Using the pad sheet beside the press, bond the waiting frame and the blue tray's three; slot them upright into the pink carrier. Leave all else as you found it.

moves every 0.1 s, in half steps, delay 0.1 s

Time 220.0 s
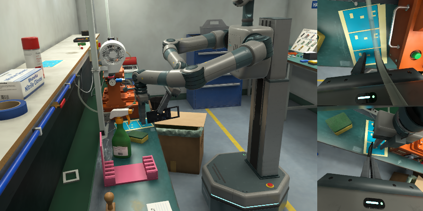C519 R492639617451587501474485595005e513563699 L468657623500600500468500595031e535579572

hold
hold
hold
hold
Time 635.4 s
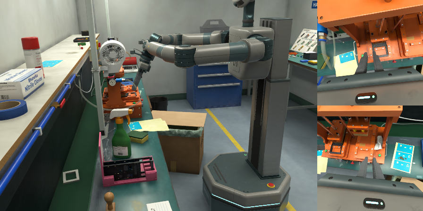C519 R459610721452584476488521597017e534564810 L454616659462592495487500599020e526557591

R625436423455498493500 L491496541
R625434421455498493505 L495496518
R623436426455498493500
R616438430457498493500
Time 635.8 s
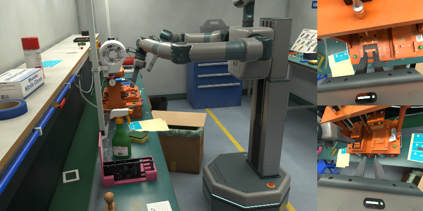C519 R478600709454578456489544589027e539563816 L451616668469595495487501599020e523556603

R596448441464498494500
R575460455472498494500
R546476471
R525486482492500499503
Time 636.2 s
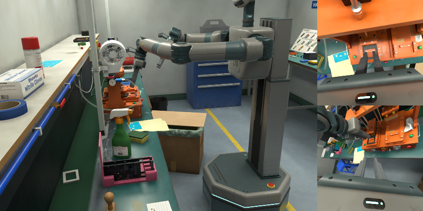C519 R494591699457568441490561578027e543565819 L451616668469595496487500599020e523556603

hold
R506498496498500500500
hold
hold
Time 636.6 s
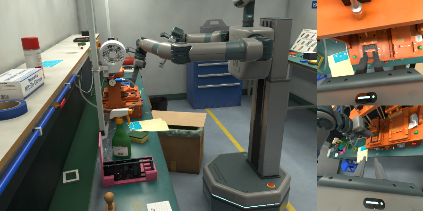C519 R496590697457566439490564576030e543565819 L451616668469595496487500599020e523556603

hold
hold
hold
hold
